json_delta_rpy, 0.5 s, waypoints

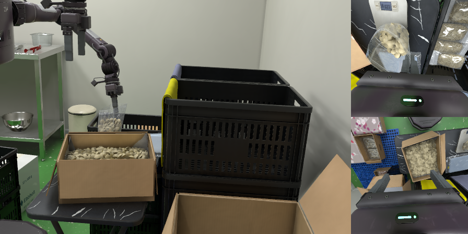R 496 -267 1182, 0 0 -100, 0 100 0, 110. L 488 354 830, 20 -29 -94, 4 96 -29, 1. Camera 867 -1447 1360, -5 96 -29, 100 6 4

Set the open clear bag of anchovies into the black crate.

{"right": {"position": {"x": 0.0, "y": 0.1, "z": 0.0}, "rotation": {"roll": 0.0, "pitch": -0.1, "yaw": 0.0}}, "left": {"position": {"x": -1.2, "y": -0.1, "z": 0.9}}}
